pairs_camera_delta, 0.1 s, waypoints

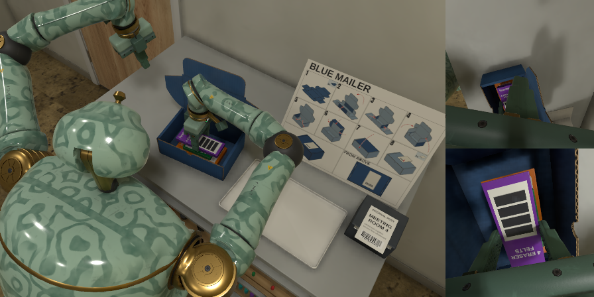R -70 -27 1098, -3 61 80, -46 70 -55, 55. L -229 -250 1022, 16 51 84, 77 -60 22, 0. Base. Camera 1701, 2 -61 -80

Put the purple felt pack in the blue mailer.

R: position x=+1 y=+4 z=+5 rotation rx=+0.0 ry=+0.0 rz=+0.1 grip=-5 | L: position x=+0 y=+0 z=+1 rotation rx=+0.1 ry=+0.1 rz=+0.1 | base forward=+0 left=+0 turn_left=+0.0
